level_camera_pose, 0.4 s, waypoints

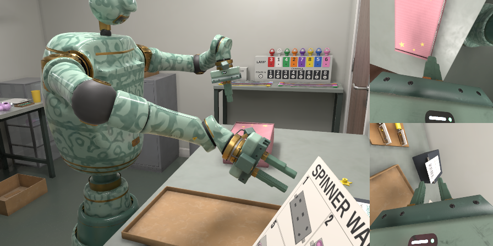R 219 334 650, 80 43 -42, 38 -90 -20, 32. L 169 264 1222, 14 98 -13, -94 18 30, 0. Base. Camera 451, -1 28 96, 100 4 0
R555584413580543458538410480032 L542566555514598487406518530000 B500500500

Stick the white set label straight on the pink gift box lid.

R565590407581543459538410481032 L542566556515598487406518530000
